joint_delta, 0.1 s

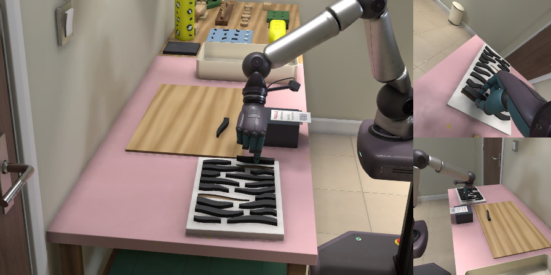R joints -33 27 -7 90 46 54 -89, 460 335 50, 0 0 -100, -2 100 0, 5, tips 15 34 124, 15 61 125, 6 45 63, -10 43 56, -22 42 51. Torso joints 468. Base. Camera 428 1778 774, 10 -90 -42, -99 -12 2

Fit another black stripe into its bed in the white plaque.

R499507500500498495499495t501510497i501491497m500500500r500499500l500500500
